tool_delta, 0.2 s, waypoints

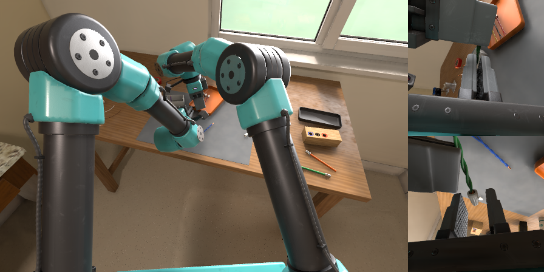R -17 534 635, 26 94 -21, -13 25 96, 28. L -64 546 606, 24 22 94, 28 91 -29, 4. Camera 696, 0 75 66, 100 0 0

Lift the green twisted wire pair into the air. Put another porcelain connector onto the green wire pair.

R499500502500519500500 L500500500500500500496
